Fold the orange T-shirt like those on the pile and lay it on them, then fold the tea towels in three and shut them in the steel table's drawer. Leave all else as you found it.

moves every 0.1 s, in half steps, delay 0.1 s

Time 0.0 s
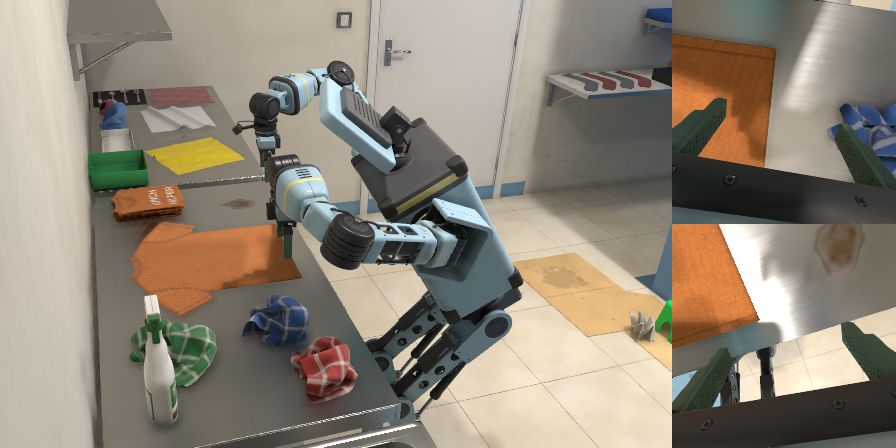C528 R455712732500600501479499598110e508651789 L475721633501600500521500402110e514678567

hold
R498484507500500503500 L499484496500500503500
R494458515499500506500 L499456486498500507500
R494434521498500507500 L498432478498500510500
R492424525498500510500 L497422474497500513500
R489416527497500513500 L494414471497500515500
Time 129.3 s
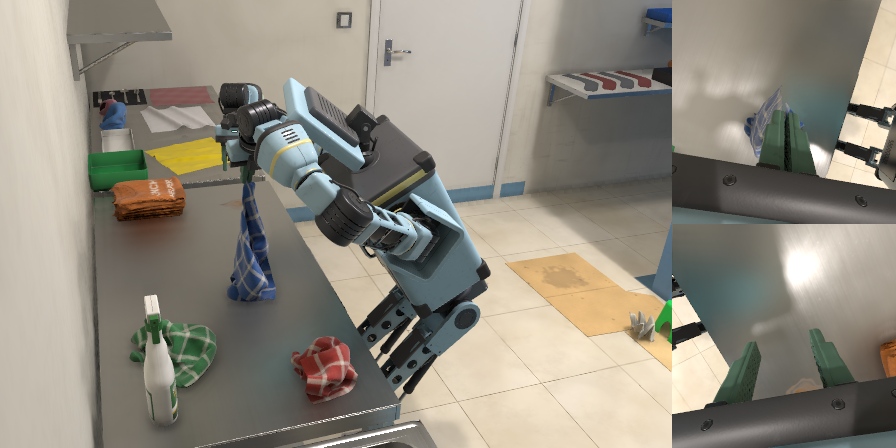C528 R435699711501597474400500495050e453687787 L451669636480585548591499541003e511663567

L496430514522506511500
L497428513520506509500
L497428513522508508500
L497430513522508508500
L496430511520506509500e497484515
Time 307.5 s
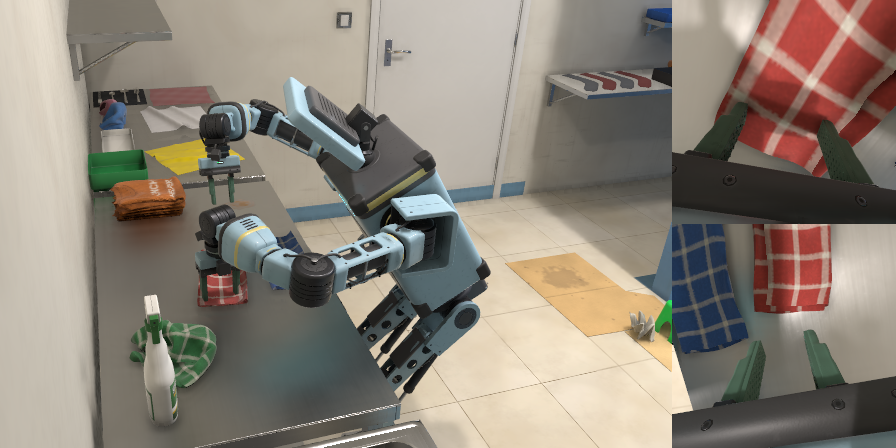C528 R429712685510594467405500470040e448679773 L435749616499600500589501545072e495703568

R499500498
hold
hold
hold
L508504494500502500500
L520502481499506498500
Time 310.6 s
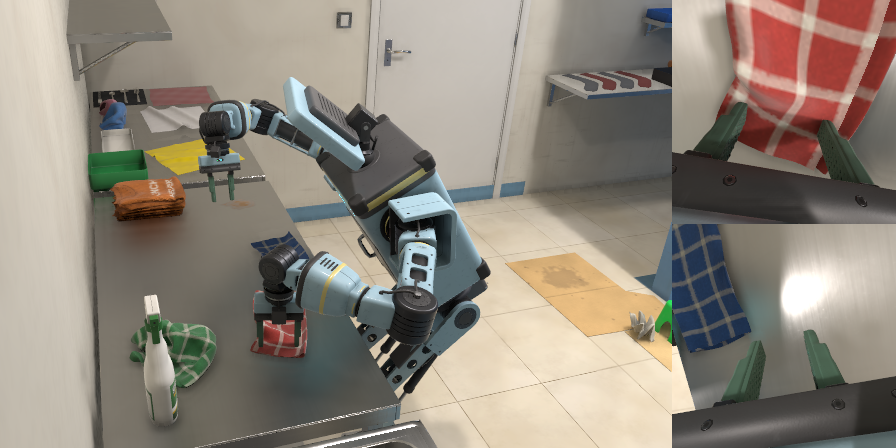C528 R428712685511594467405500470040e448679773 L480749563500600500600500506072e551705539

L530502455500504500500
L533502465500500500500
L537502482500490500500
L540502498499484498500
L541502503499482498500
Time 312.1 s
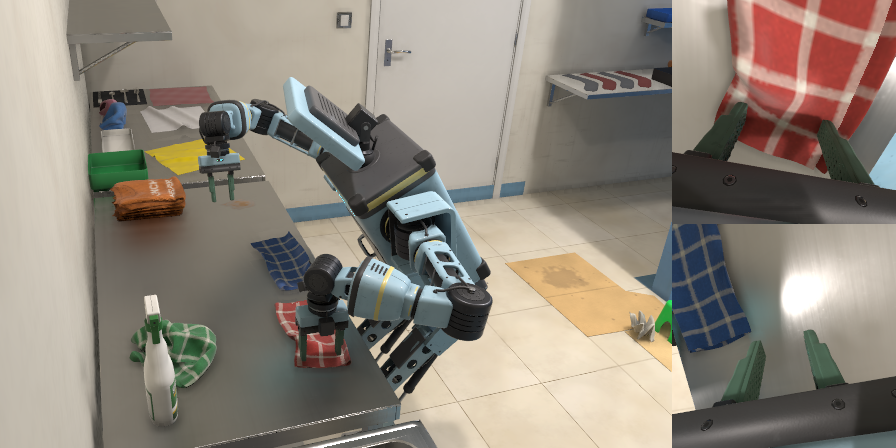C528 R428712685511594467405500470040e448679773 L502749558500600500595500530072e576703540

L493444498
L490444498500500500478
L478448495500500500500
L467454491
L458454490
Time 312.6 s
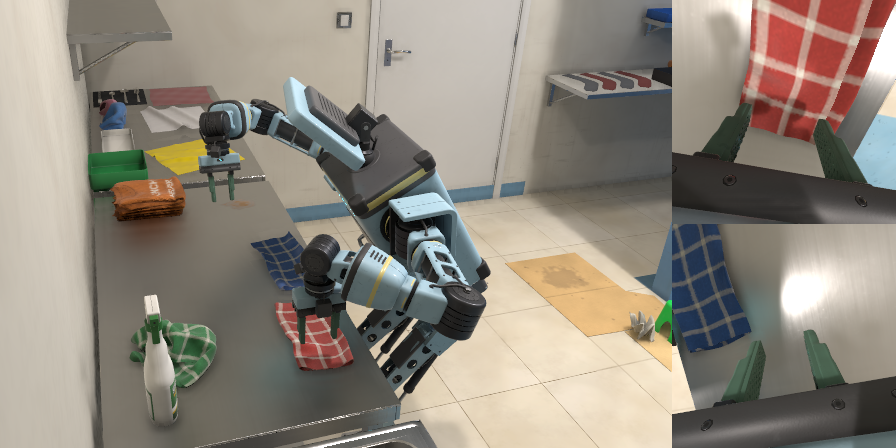C528 R429712685511594467405500470040e448679773 L498734557500600500595500531050e567702539

L458454490
L458454490
L458456490
Re500500500 L458456490e453476502
L458456490e459464507
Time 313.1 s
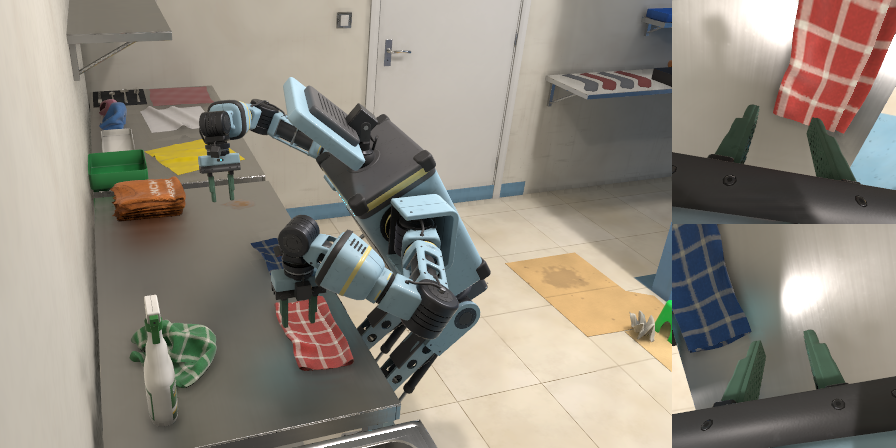C528 R428712685511594467405500470040e448679773 L486722554501600500595499531050e552699539

L451466491e455464508
L443478490
L437484489
L437484489e446470516
L437482489e456460518
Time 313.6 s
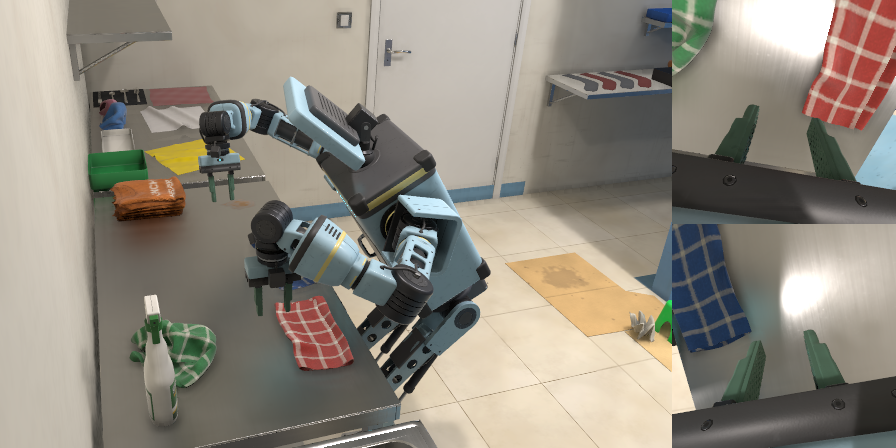C528 R428712685511594467405500470040e448679773 L471714551501600500595499531050e538691542

L438482491e454454522
L437482489e449458526
L441484489e455464527
L464490494
hold
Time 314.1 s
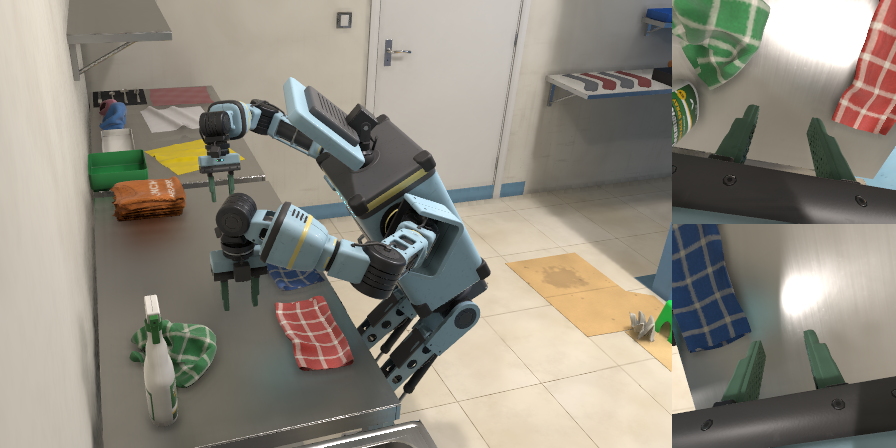C528 R428712685511594467405500470040e448679773 L455710548501600500595499531050e527681548

hold
hold
L477508522500500500496
L454514545
L446518554500500500500
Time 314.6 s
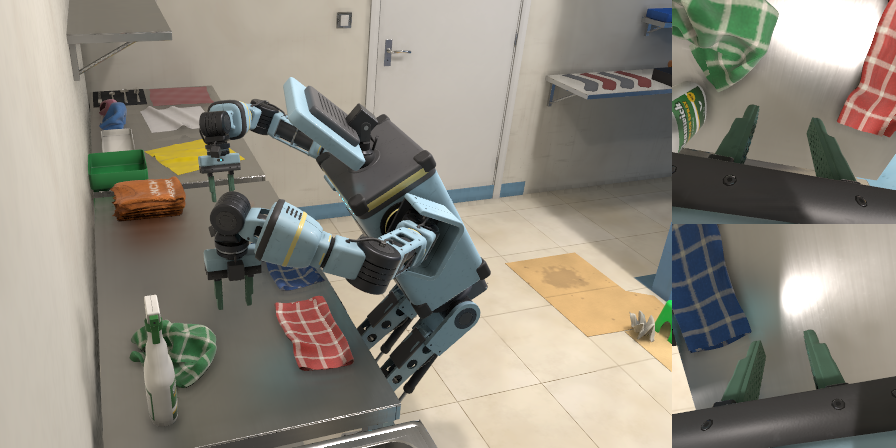C528 R429712685511594467405500470040e448679773 L452711551501600500595499531046e522681550

L448516553
L449516552
L448516553
L447516552
L448518550501500502500
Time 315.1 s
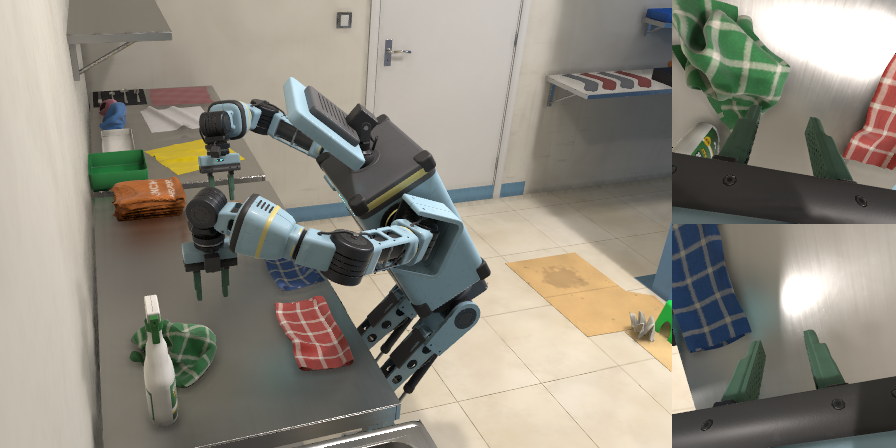C528 R428712685511594467405500470040e448679773 L437715566501600500595499531046e509681559

L449526539
L449534526
L451536519
L450536521
L450538521
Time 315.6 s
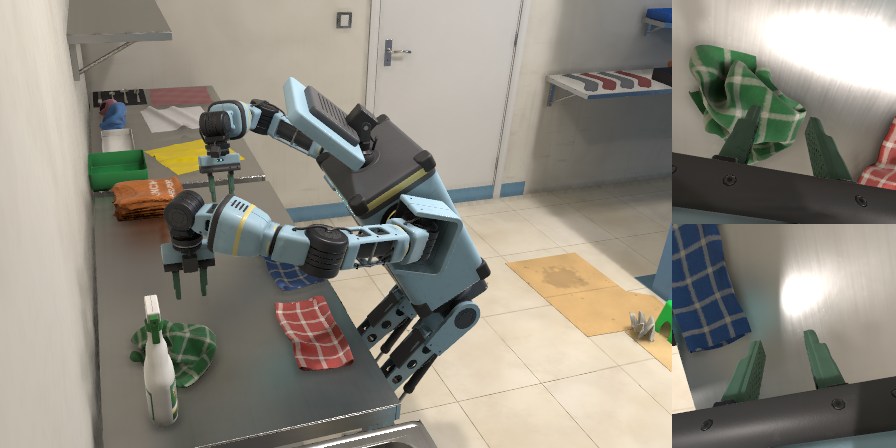C528 R428712685511594467405500470040e448679773 L423723574500600500595500531046e497685569

L450538521
L451538519
L454534520
L472520513
hold
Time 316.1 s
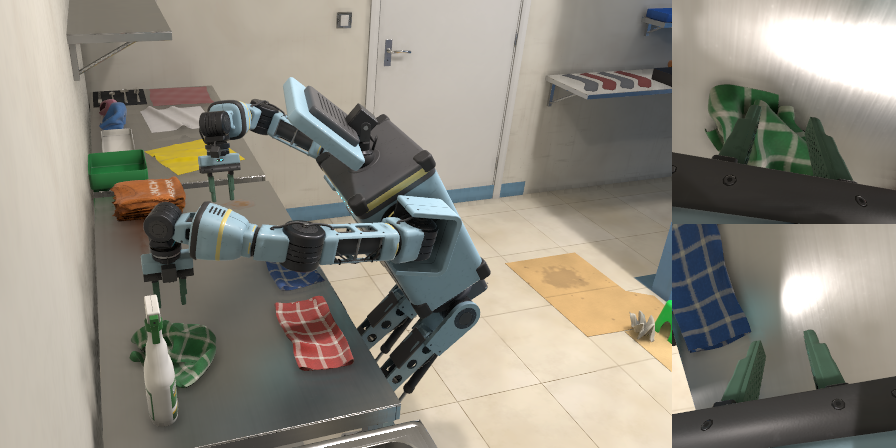C528 R428712685511594467405500470040e448679773 L411733580500600500595500531046e486689583

L500500497
hold
hold
hold
L492512499500502500497
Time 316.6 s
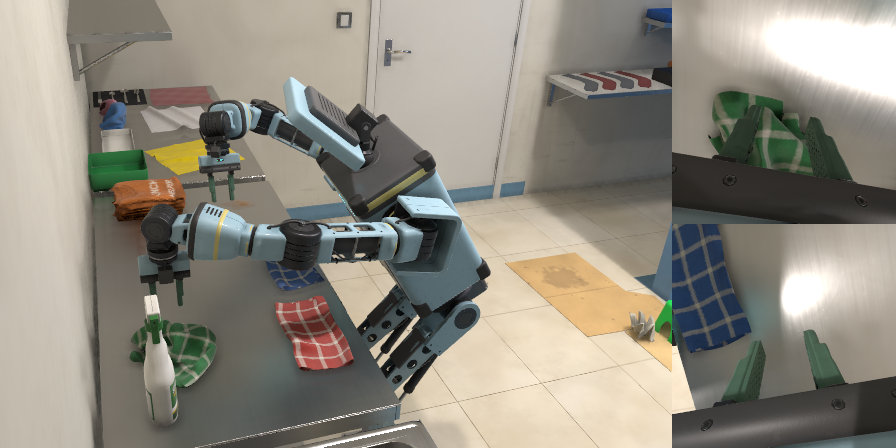C528 R428712685511594467405500470040e448679773 L410733580500600500595500531046e487689583

L486522496500502500497
L483528496
L483526496
L483528496
L483526496
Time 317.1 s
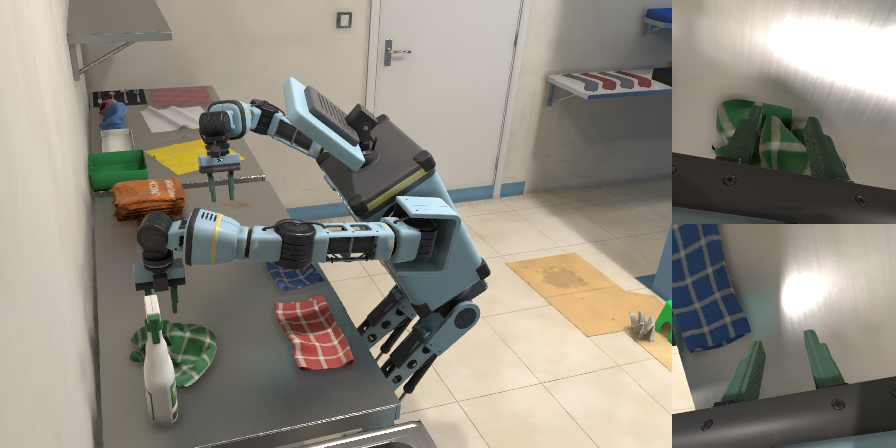C528 R428712685511594467405500470040e448679773 L406740578500600500595500530043e482693591

L487526497
L494526499
L497524497
L497522497
L497516500
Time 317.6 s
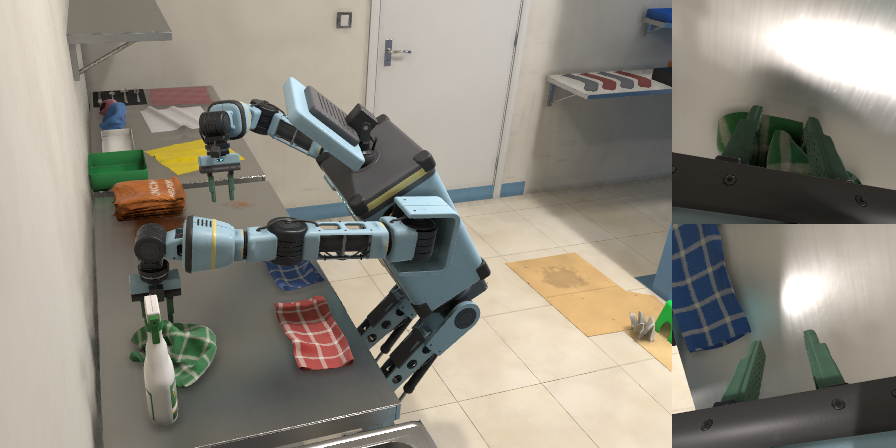C528 R428712685511594467405500470040e448679773 L405746578500600500595500530043e479697599

hold
hold
hold
L502504493
L504510489e500506503
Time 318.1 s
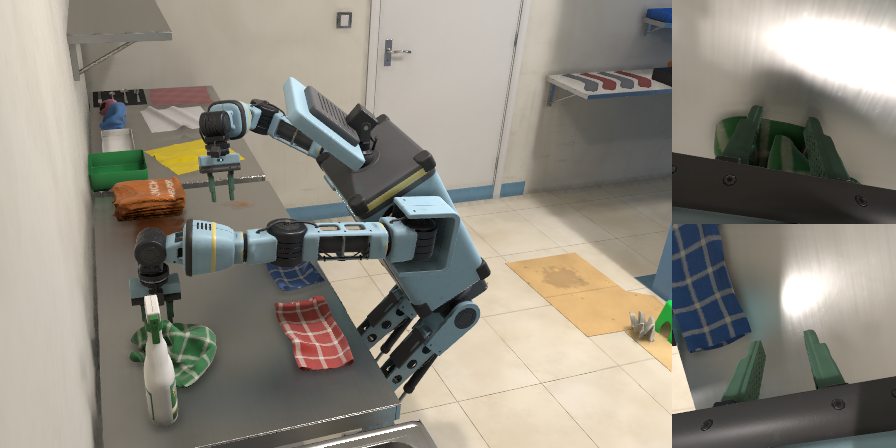C528 R428712685511594467405500470040e448679773 L405748577500600500595500530043e479697599

L502510490e498506507
hold
hold
hold
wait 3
L500504500
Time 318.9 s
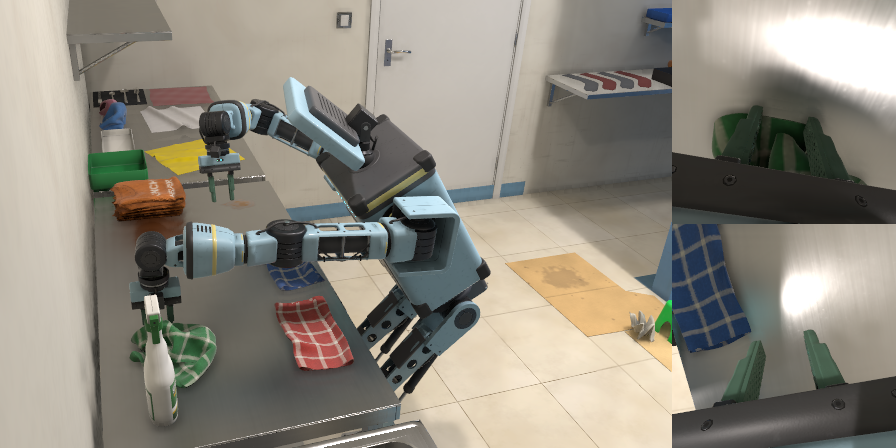C528 R428712685511594467405500470040e448679773 L405749576500600500595500530043e478698600

L500506500
L500508500
L500508500
L500508500
L500510500
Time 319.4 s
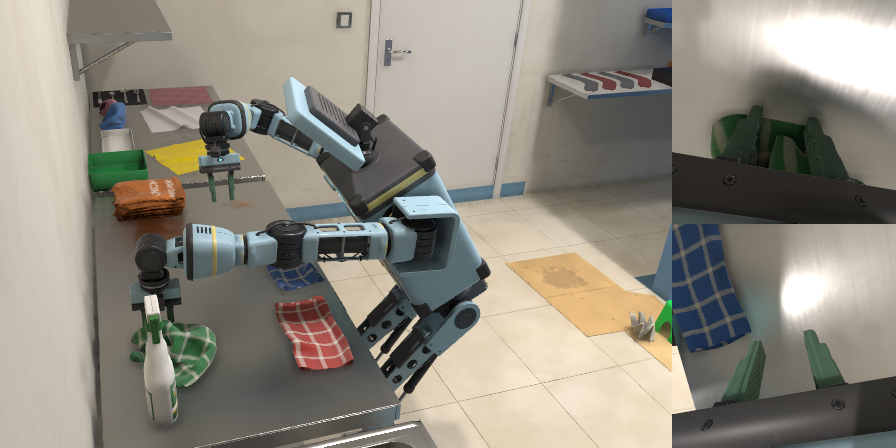C528 R429712685511594467405500470040e448679773 L405750576500600500595500530043e478699600

hold
L500508500502498499494
hold
hold
L499508498500500500500
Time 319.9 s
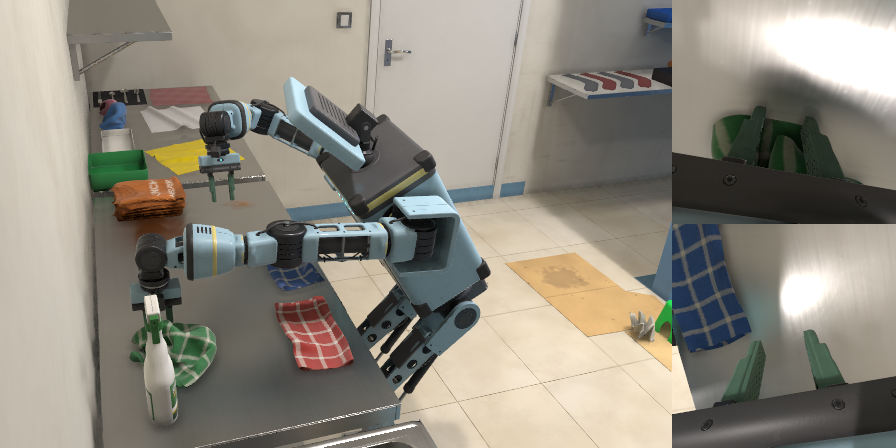C528 R429712685511594467405500470040e448679773 L405750576500600500595500531037e478699600

L499508498500500500494
hold
hold
hold
L500508500500500500495
hold
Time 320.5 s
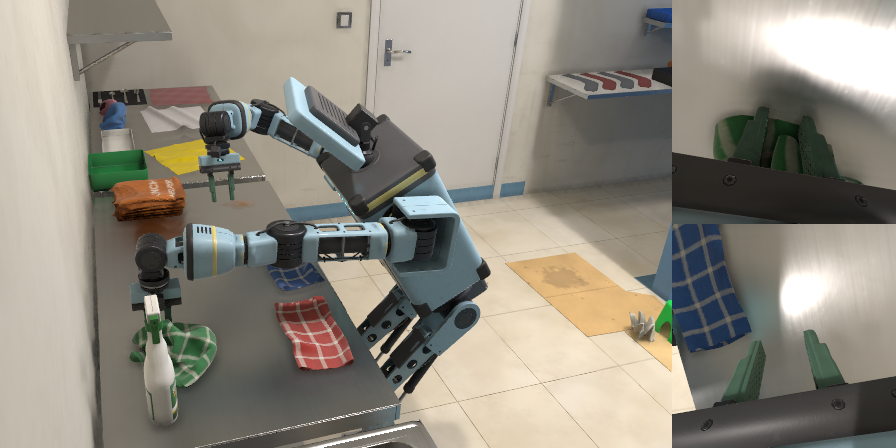C528 R429712685511594467405500470040e448679773 L405750576500600500595500530027e478699600

hold
hold
L500508500502500499493
hold
hold
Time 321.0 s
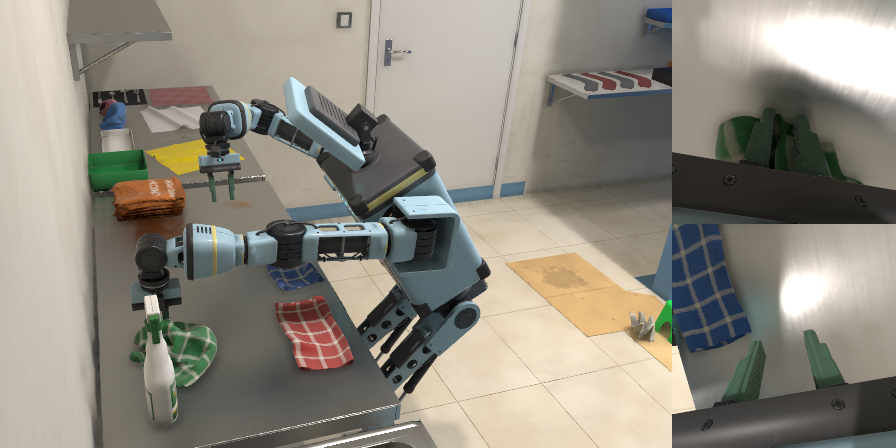C528 R429712685511594467405500470040e448679773 L405750576500600500595500530020e478699600

L499508498500500500500
L499508498500500500495
hold
hold
L500510500
L500508500502500499494
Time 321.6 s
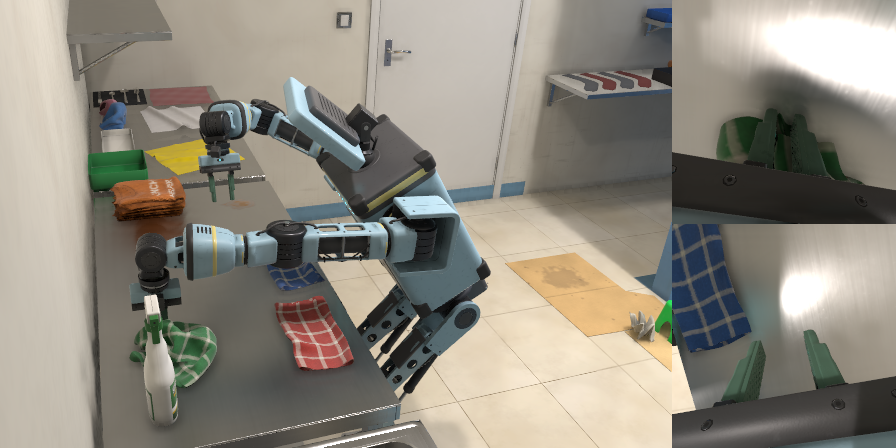C528 R429712685511594467405500470040e448679773 L405750576500600500595500530016e478699600

hold
hold
L500510500500500500500
L500508500500500500497
hold
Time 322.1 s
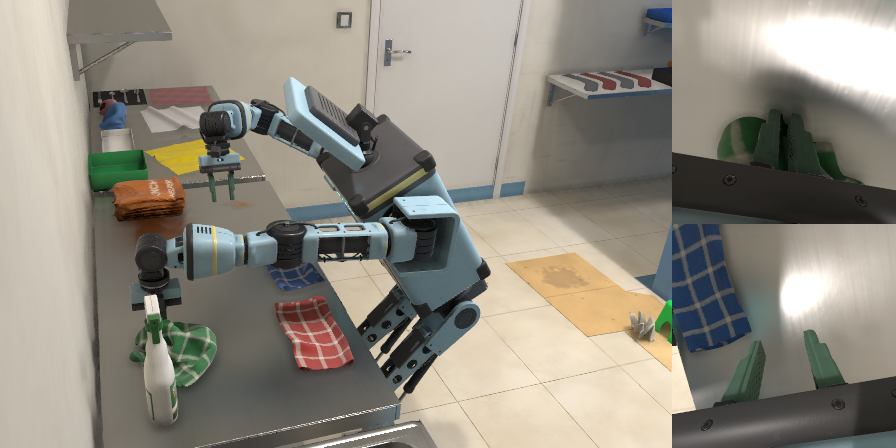C528 R429712685511594467405500470040e448679773 L405750576500600500595500530005e478699600

L502508499500500500503
hold
L500510500500500500495
hold
hold
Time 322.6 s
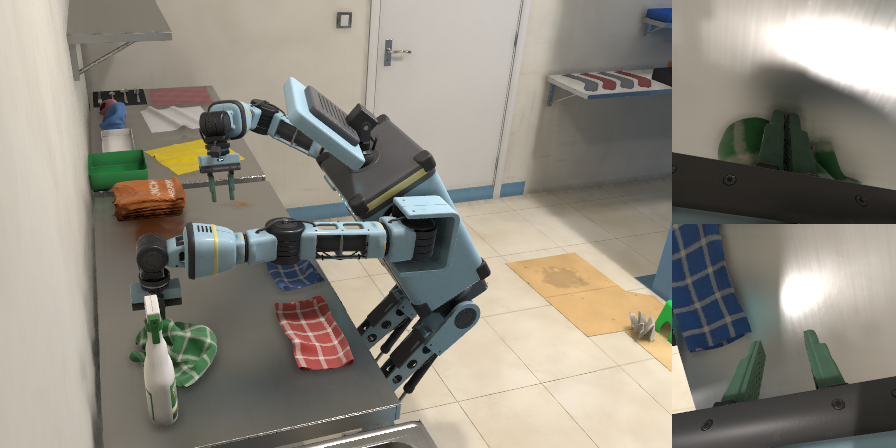C528 R428712685511594467405500470040e448679773 L405750576499600500595501530002e477699604

L500508500
hold
hold
L500508500502500499500
hold
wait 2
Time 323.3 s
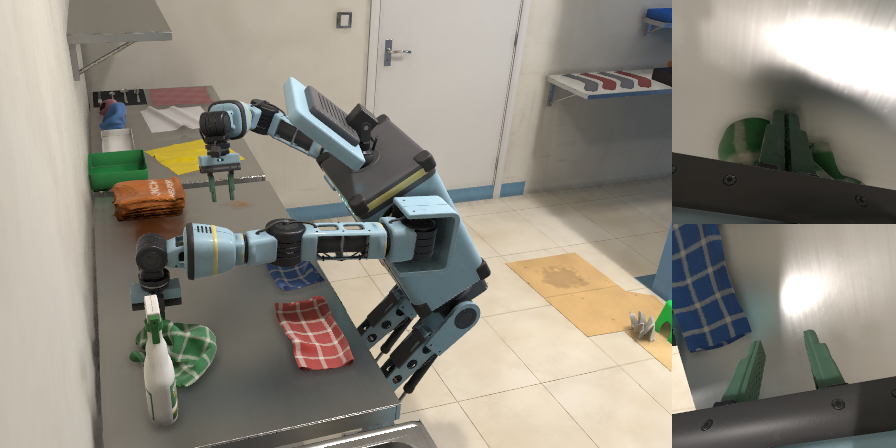C528 R429712685511594467405500470040e448679773 L405750576500600500595500530002e478699602

R498496501497502500500 L500492503e514492455
R500490503494502499500 L501474507e520478442
R503486503493504498500 L505460509e512476467
R504484505492504496500 L504452515
R502484506490504498500 L504448515
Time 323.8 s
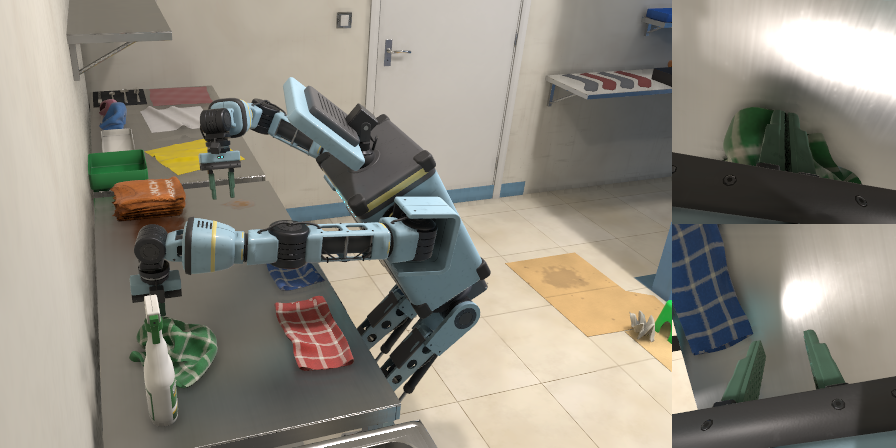C528 R429709686511592462404500472040e449679775 L405743579500600500595500530002e481694594

R501484504490504498500 L503448513
R503484503492506496500 L503452513
R503486503492506496500 L505456516504500505500
R504488502492504499500 L507460518508500509500
R506486501492504499500 L508456516510502510500
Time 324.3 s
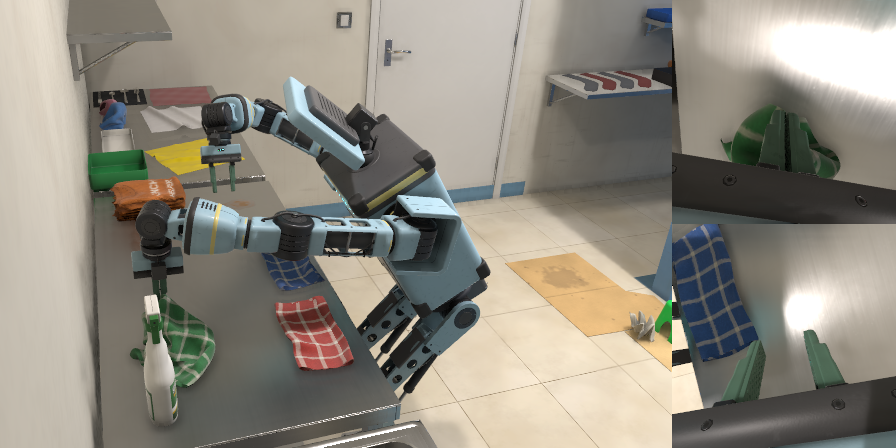C528 R429705687511588454403500476040e450680779 L406730583496600503595503530002e484688588

R506482501489506499500 L509452521512502511500
R504482502487506497500 L510446525513502513500
R507482502487506497500 L512444527513502513500e529474463
R506482501487506497500 L510444525513502513500
R504482502487506497500 L509446524511500514500
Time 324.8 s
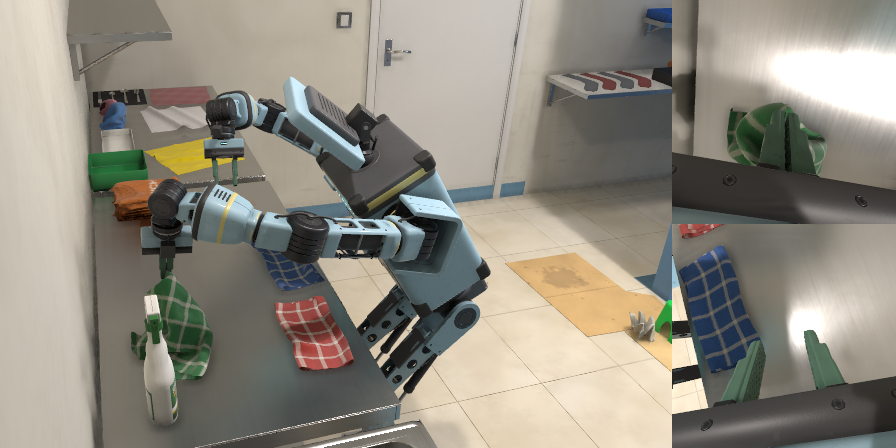C528 R431700687510582444402499482040e452682784 L409715589485598514595510529002e491681578

R504482502487506497500 L509446524511500514500
R507480502487506497500 L510444525513502513500
R507480502487506497500 L510444525513502513500
R505482503487506497500 L510444525511502514500
R504482502489506499500 L512444527513502513500
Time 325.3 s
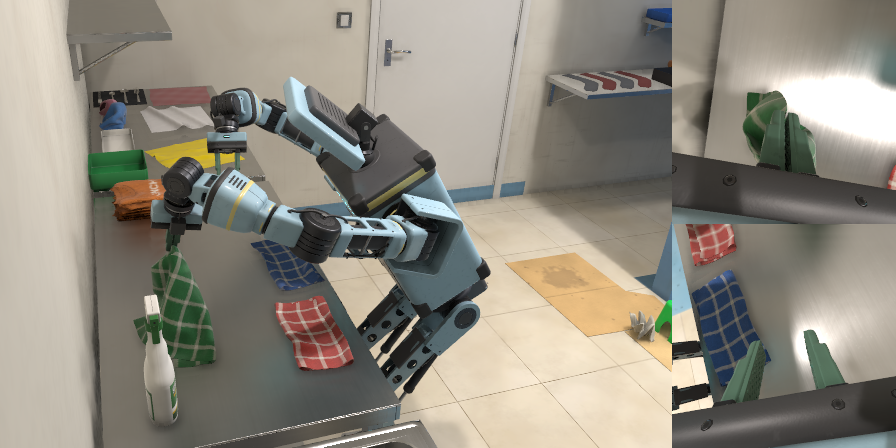C528 R433695688508575434401500488040e455683789 L412700596473593525594519530002e497677572

R506484501489506499500 L514440530515504509500
R506484498489506499500e511498514 L517442530515504506500
R506486501489506499500 L518442532515504509500
R506484501489506499500 L518440532515504509500
R507484499489506499500 L518438532516504507500
